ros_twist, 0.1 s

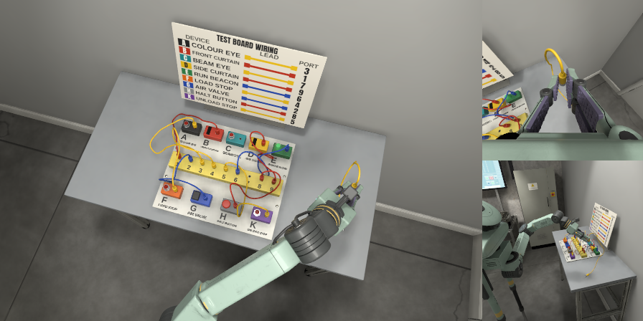R 749 96 1159, 75 -28 -60, -35 -94 -1, 13. Base. Camera 427 237 2020, 31 15 -94, 42 -91 -1

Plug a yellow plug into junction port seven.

twist: {linear: {x: -0.021, y: 0.028, z: 0.145}, angular: {x: -0.04, y: -0.15, z: 0.01}}
gripper: {position: 0.008}
cmd_vel: {linear: {x: 0.000, y: 0.000}, angular: {z: 0.00}}
